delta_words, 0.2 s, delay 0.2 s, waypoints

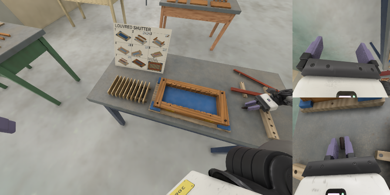R 665 575 266, -81 58 -6, 1 12 99, 21. L -457 299 43, 0 100 0, 84 0 55, 94. Base. Head -33 60. Camera 589, 0 87 50, 100 0 0

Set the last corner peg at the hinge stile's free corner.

R right 0 tipaway 0 close 12 B500500500 E501500
